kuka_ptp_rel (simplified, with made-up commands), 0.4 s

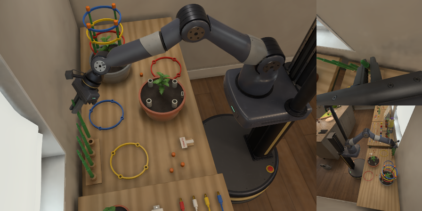R joints 2 62 45 31 36 135, 821 47 321, 63 28 -73, 41 -91 0, 8. Torso joints 582. Base. Camera 598 684 1213, -9 -55 -83, -98 17 -1

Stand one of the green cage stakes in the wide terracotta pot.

PTP_REL {A1 1.55, A2 -12.18, A3 15.53, A4 3.22, A5 -2.53, A6 -4.14}
GRIP(0.4)
